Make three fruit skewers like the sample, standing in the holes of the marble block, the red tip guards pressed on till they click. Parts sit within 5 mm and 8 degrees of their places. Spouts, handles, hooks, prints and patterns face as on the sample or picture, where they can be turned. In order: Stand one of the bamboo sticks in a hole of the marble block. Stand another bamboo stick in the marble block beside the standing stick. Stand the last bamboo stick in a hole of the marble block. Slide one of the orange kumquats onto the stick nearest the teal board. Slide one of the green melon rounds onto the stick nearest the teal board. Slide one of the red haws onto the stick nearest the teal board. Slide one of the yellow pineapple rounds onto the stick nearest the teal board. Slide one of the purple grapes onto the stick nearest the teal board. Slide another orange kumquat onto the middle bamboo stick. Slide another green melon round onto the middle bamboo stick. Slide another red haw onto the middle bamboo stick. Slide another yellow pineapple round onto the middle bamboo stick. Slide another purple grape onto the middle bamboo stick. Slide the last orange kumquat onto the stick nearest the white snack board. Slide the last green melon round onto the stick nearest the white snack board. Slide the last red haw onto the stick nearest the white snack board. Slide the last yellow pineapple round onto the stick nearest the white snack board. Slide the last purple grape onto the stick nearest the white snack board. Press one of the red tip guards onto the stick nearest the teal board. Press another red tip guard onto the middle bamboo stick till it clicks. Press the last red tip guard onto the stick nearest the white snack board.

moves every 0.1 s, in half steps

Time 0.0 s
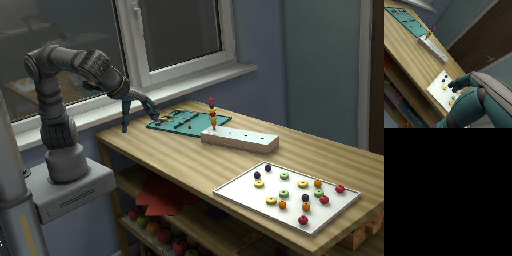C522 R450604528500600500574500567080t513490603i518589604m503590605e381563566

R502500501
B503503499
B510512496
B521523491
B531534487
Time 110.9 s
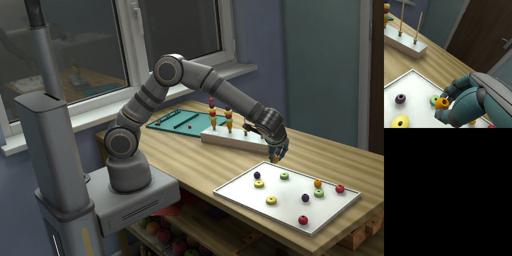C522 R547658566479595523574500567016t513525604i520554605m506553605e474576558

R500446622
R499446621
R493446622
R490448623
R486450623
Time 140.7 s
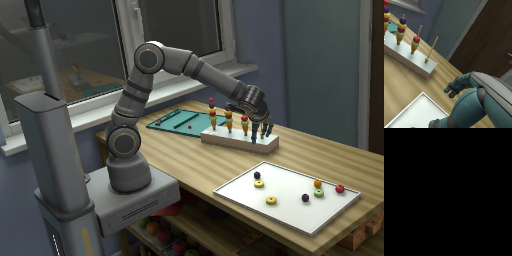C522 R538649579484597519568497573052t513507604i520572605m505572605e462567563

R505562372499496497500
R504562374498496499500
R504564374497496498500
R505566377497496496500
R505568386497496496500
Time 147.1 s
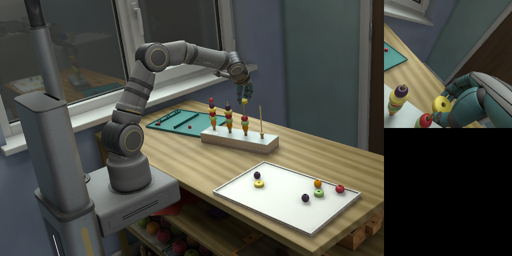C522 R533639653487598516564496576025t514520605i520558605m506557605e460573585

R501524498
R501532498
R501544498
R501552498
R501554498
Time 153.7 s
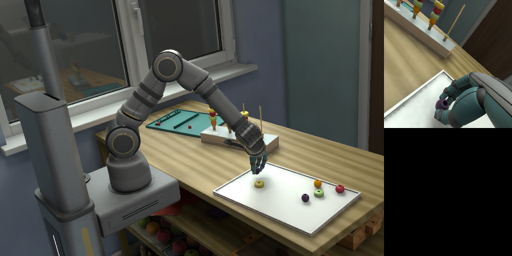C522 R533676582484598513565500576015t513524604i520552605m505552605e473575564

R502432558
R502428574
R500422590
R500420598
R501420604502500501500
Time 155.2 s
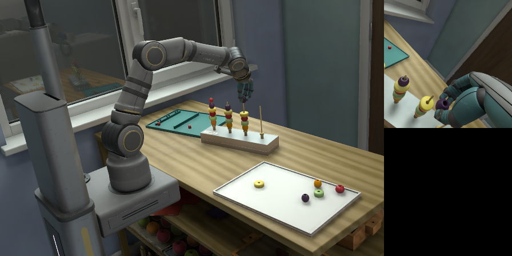C522 R533634644484598513564500576015t513524604i520552605m505552605e458570581

R502512561
R503514531
hold
hold
hold
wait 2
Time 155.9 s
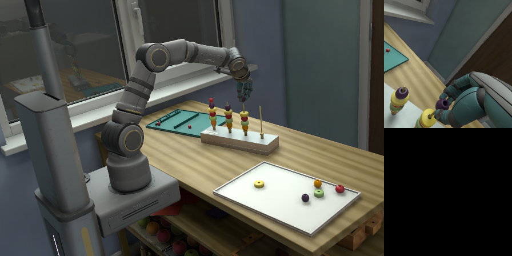C522 R533636652484598514565500576015t513524604i520552605m505552605e460573585

hold
R502500497
hold
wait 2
R499504502
R499508502t502514496
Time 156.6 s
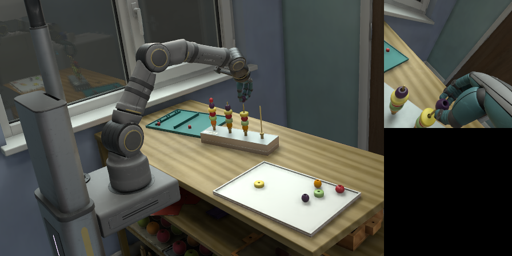C522 R533636652484598514565500576015t513524604i520552605m505552605e460573585

R499512502
R500514500
R500518500
R500524500
R500536500e503510511
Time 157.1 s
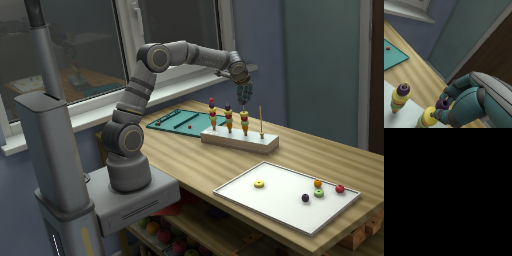C522 R533639652484598514565500576015t514524604i520552605m505552605e461573585

R501548498e508512511
R501550498
R501542498
R503526499
hold
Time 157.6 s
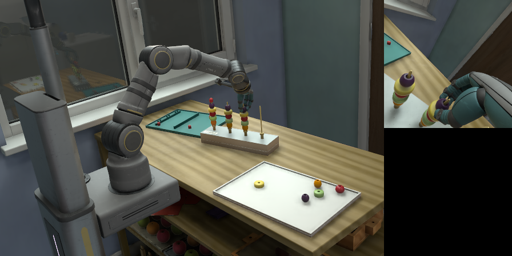C522 R533648652484598514565500576015t514524604i520552605m505552605e462575587

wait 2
R500502500t500507498i499497499m500497499
R500498500t499500500i500499500m500499500
R500496500t500499500i500501500m500501500
R501494498t500499500i500502500m500502500
R505482496t500499500i500503500m500503500
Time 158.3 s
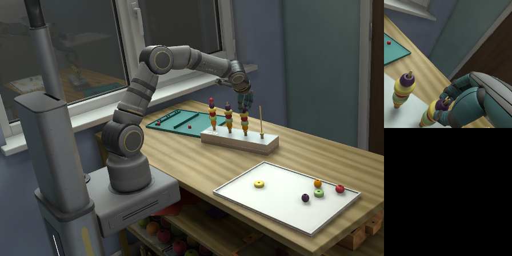C522 R533647652484598514565500576019t514522605i521553605m506553605e462575587

R509466492t500498500i500503500m500503500
R517452478t500492500i500509500m500510500
R526446462500502500500t500490500i500511500m500512500
R536444440500506500500t499492500
R547446421502512501500
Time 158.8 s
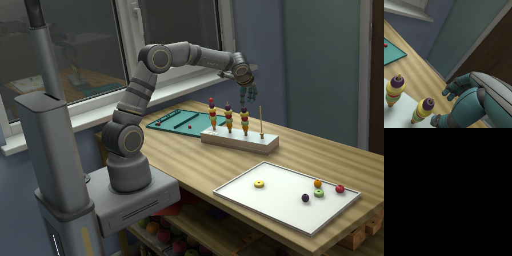C522 R537638647484598514565500576039t513513605i521565605m506565605e462573584

R555456402502518501500m500501500
R562472390503522502500i499501500
R563492384503522502500
R561512383503522504500
R560528382503520504500
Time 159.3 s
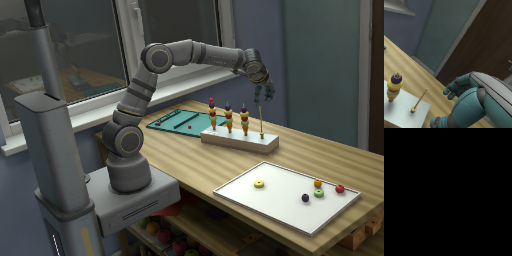C522 R549633625485597518576499565042t513511605i520566605m506567605e464572577

R559538384502522501500
R557544383502522501500
R551550384502522501500
R550554383503522502500
R546558386503522502500e539526476
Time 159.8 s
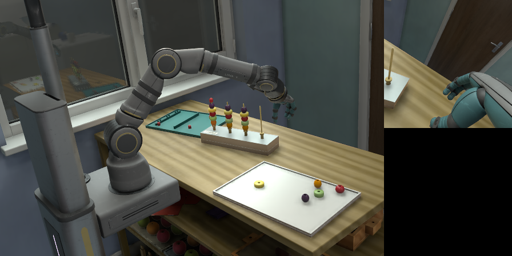C522 R560641603487597522584499554042t513511605i520566605m506567605e472575571

R544560385503522502500
R541560386502522501500
R540562385502522501500
R537562385502522501500
R536564387502522501500
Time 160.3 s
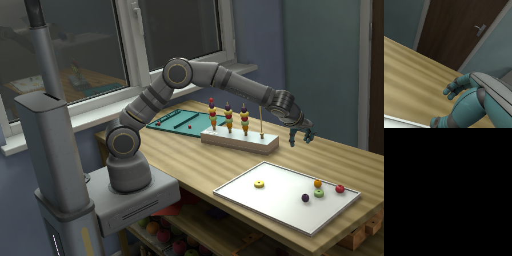C522 R570656576490596527593500538042t513511605i520566605m506567605e481583564

R535564389502520501500
R532566399503520502500
R529566411502518501500
R521562438502516501500
R515552465500512500500
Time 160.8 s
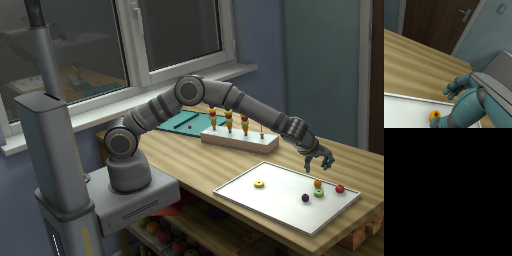C522 R577670555492595530597500524042t513511605i520566605m506567605e488594555

R507534488
R502516497
hold
hold
hold
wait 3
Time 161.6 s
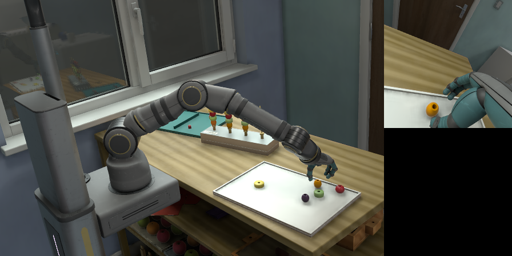C522 R578674553493595530598500522042t513511605i520566605m506567605e490597554

R501498503
hold
hold
R499500502
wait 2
R498516503t500505500i500495500m500495500
R498532508
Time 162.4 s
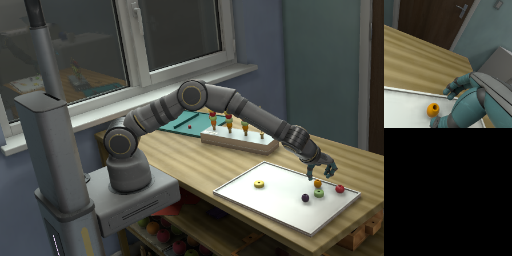C522 R578674554493595530598500522041t513512605i520566605m506566605e490597554

R496540511t500505500i500495500m500495500
R498534512t500505500i500495500m500495500
R498522508t500505500i500495500m500495500
R500512504i500495500m500495500
Rt500505500i500495500m500495500
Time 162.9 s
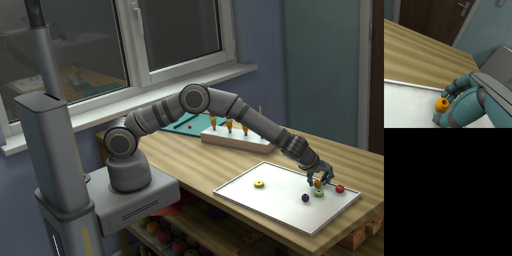C522 R578681555493595530598500522026t513519605i520558605m506558605e491599554

Rt500505500i500495500m500495500
Rt500505500i500495500m500495500
Rt500501500i500499500m500499500
Rt500506498i500498499m500498499
Rt501511496i499496498m499496497
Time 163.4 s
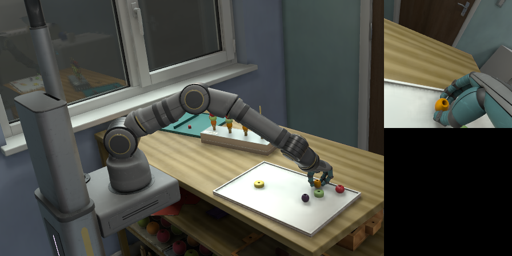C522 R578681555493595530598500522019t513522605i520554605m506554606e491599554

Rt501515496i499493498m499494497
R500496500t501513496
R500484500m500494498
R498468503t500508498i499495498m500496499
R493454521
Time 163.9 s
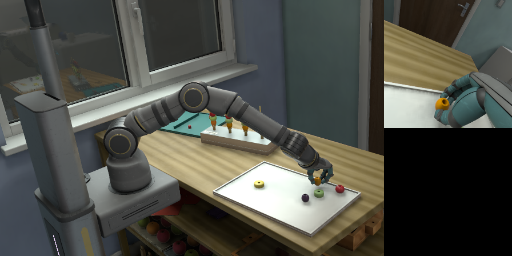C522 R577678556493595530598500522017t513524604i520554605m505553605e490598555

R485446542e480456532
R478442568502496501500i500495499
R472440587502490501500
R466442600500486500500
R462442609500484500500
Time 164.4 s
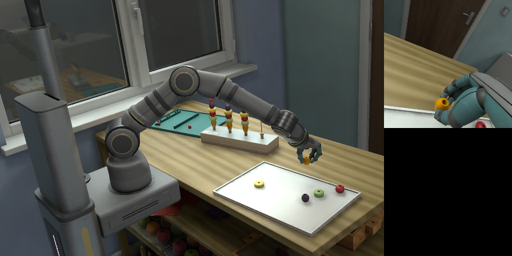C522 R573667569492595530597500526017t513524604i520553605m505553605e484588562

R460444615500484500500
R459444617500484500500
R460444615500484500500t500510497
R460444615500482500500t500509498
R460444615502482501500t500508498
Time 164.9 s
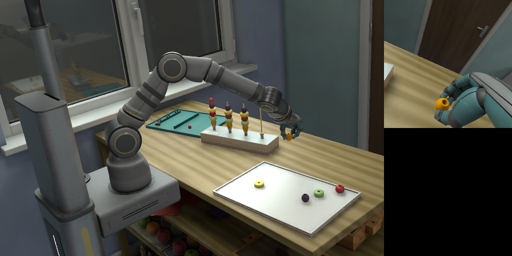C522 R563654596489595528592500538017t513524604i520553605m505553605e475578570

R461444618502482501500
R461444618502484501500t501509498
R459444617500484500500
R460444615500484500500
R461444614500484500500
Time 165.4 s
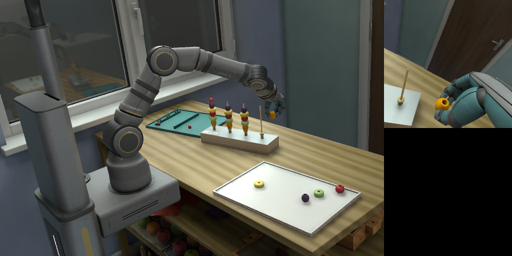C522 R554642621485595527587500549017t513524604i520553605m505553605e468574577

R464450608502484501500e479500537
R466458600500486500500
R473474581500488500500
R480488560500492500500
R489496533
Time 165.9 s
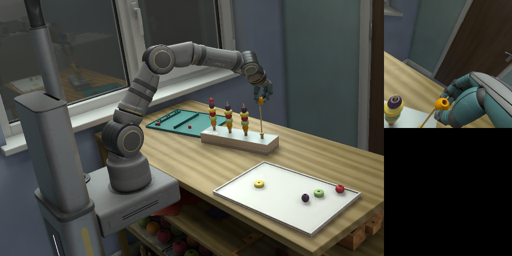C522 R548636640483595525582500557017t513524604i520553605m505553605e464574583

hold
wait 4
R501500498
R502500497
hold
hold
